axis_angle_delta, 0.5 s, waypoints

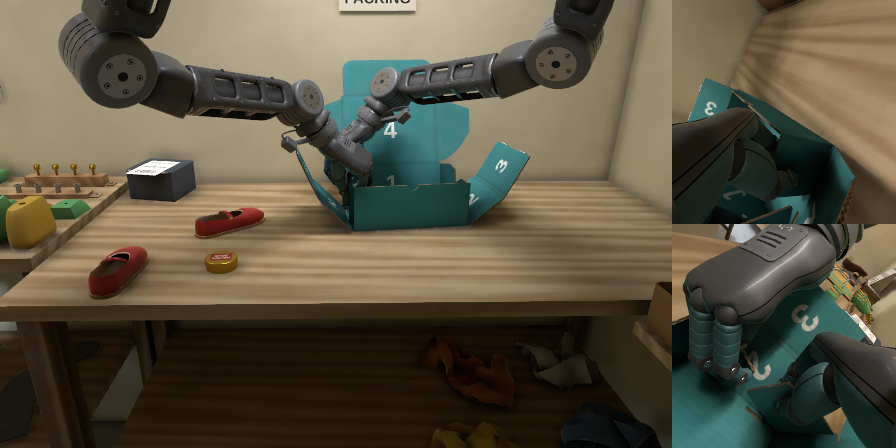R 422 88 66, 8 1 -100, -24 97 -1, 0, tips 15 40 124, 21 53 126, 5 52 124, -13 49 121. L 347 77 63, 38 -1 -93, 21 98 7, 0, tips 20 -43 123, 21 -55 126, 5 -52 124, -12 -47 121. Base. Camera -640 119 397, 93 -1 -37, -1 -100 0

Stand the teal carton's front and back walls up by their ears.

right position: 6.7 -0.2 -0.5; rotation: -0.65 0.61 -0.46 0.7; thumb: 0.7 3.5 -1.9; index: -0.2 -2.5 -1.3; middle: -0.1 -0.6 -0.3; ring: 0.1 -0.5 -0.2
left position: 7.3 0.1 0.1; rotation: 0.13 -0.95 0.29 0.7; thumb: -1.0 -2.8 -1.6; index: -0.3 2.6 -1.3; middle: -0.1 0.6 -0.4; ring: 0.0 0.1 -0.1
base: 0.0 0.0 0.0
